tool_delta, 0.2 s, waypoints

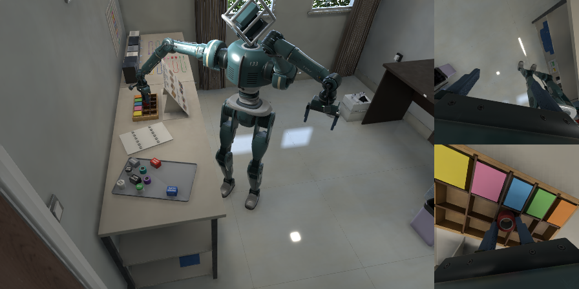R -523 1119 1683, 0 100 0, -71 0 71, 38. L 462 768 971, 0 100 0, -87 0 48, 110. Base. Camera 1984, 0 68 73, 100 0 0

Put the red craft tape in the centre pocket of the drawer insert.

R499500516500500500490 L500500500 B500500500
